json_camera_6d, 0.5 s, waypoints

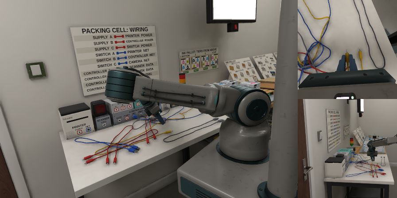R 71 123 959, 53 77 37, 34 21 -92, 11. Base. Camera 415, -10 -96 -25
{"arm": {"position": [0.071, 0.123, 0.959], "rotation": [0.779, -0.608, 0.149, 0.337, 0.207, -0.918], "gripper": 0.011}, "base": [0.000, 0.000, 0.000]}

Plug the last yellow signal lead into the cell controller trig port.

{"arm": {"position": [0.052, 0.063, 1.012], "rotation": [0.418, -0.687, 0.594, 0.843, 0.050, -0.536], "gripper": 0.000}, "base": [0.000, 0.000, 0.000]}
